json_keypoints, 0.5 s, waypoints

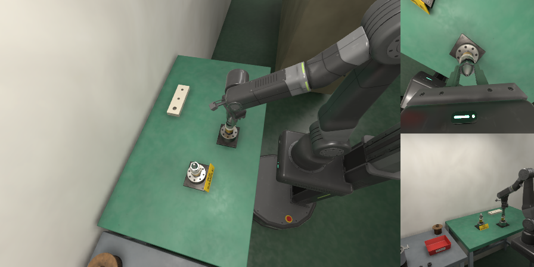R 433 -30 1003, 0 0 -100, 65 -76 0, 33. Base. Camera 416 417 1683, 17 -45 -88, -96 -26 -6
{"arm": {"points": [433.6, -29.6, 1122.7, 415.9, -9.6, 1002.7, 450.5, -49.8, 1002.6]}, "base": [0.0, 0.0, 0.000]}

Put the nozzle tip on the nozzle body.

{"arm": {"points": [434.3, -29.6, 1122.9, 423.3, 2.8, 1003.0, 445.2, -60.9, 1002.7]}, "base": [0.0, 0.1, 0.000]}
